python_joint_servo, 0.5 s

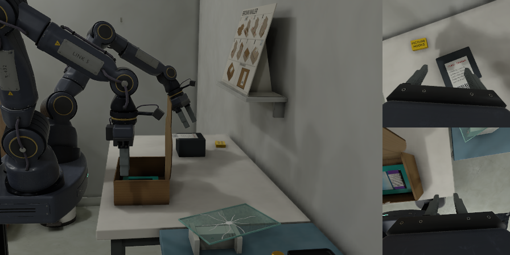R joints -6 0 -12 122 -24 59 7, 326 -288 153, 0 0 -100, 0 -100 0, 35. L joints 27 27 2 86 3 38 -55, 561 407 125, 45 -15 -88, -38 -92 -4, 92. Torso joints 469. Base. Camera 388 -1319 496, 10 97 -22, 99 -10 3
right.servo_j([-0.098, -0.007, -0.201, 2.121, -0.414, 1.024, 0.116])
right.gripper.move(0.035)
left.servo_j([0.471, 0.475, 0.036, 1.501, 0.057, 0.666, -0.968])
left.gripper.move(0.092)
torso.move(0.469)
base.move(0.000, 0.000, 0.000)

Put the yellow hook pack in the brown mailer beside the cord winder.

right.servo_j([-0.098, -0.007, -0.201, 2.121, -0.414, 1.025, 0.116])
left.servo_j([0.479, 0.784, -0.033, 1.037, 0.101, 0.700, -0.778])
